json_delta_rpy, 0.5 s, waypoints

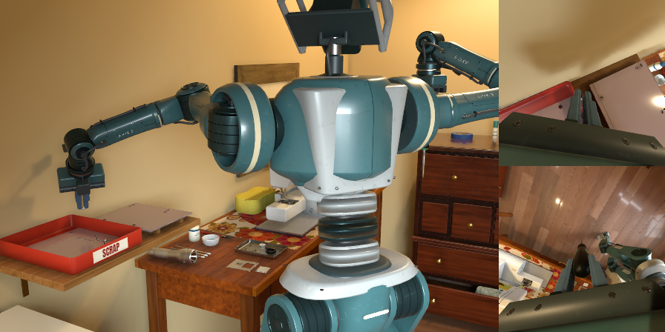R 213 -450 1205, -1 0 -100, -97 24 0, 25. L 508 466 1005, 52 -4 -85, -4 -100 2, 6. Base. Camera -865 632 1382, 88 -42 -21, -44 -90 -2

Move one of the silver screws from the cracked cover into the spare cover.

{"right": {"position": {"x": 0.1, "y": 0.1, "z": -0.1}, "grip": 0.00}, "left": {"position": {"x": 94.0, "y": -121.9, "z": -1.5}, "rotation": {"roll": 1.2, "pitch": 12.2, "yaw": 29.0}, "grip": 0.00}, "base": {"forward": 0.1, "left": -0.1, "turn_left": 0.0}}
